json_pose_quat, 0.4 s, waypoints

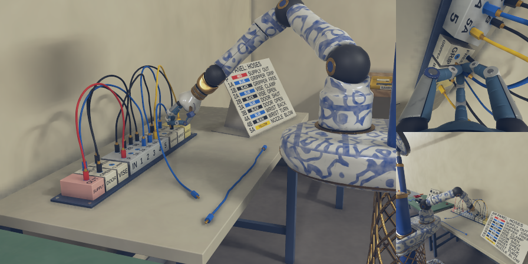R 664 -270 106, 71 -7 -70, 70 -8 71, 4, tips 0 -7 143, 11 2 144, -11 2 144. Base. Camera 110 1279 530, 27 -92 -27, -96 -27 -3
{"arm": {"position": [0.664, -0.270, 0.106], "rotation": [0.284, 0.689, 0.614, 0.260], "gripper": 0.004, "thumb": [0.000, -0.007, 0.143], "index": [0.011, 0.002, 0.144], "middle": [-0.011, 0.002, 0.144]}, "base": [0.000, 0.000, 0.000]}

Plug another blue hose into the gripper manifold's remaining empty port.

{"arm": {"position": [0.682, -0.272, 0.099], "rotation": [0.286, 0.688, 0.614, 0.260], "gripper": 0.007, "thumb": [0.000, 0.007, 0.133], "index": [-0.013, -0.007, 0.126], "middle": [0.013, -0.007, 0.127]}}
